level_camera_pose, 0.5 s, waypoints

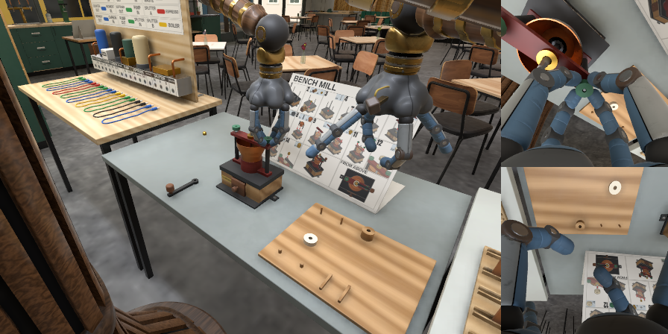R 273 295 524, 0 100 0, -6 0 100, 46, tips 0 -33 163, 146 0 158, 0 33 163, -146 0 158. L 52 356 749, 0 100 0, 73 0 68, 20, tips 0 20 179, 20 0 179, 0 -20 179, -20 0 179. Base. Camera 1343, 0 52 85, 100 0 0
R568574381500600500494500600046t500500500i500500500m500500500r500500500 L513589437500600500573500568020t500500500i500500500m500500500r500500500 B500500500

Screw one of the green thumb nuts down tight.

Rr501500501 L513589437500600500598500482005t500490495i486500493m502514493r513500493
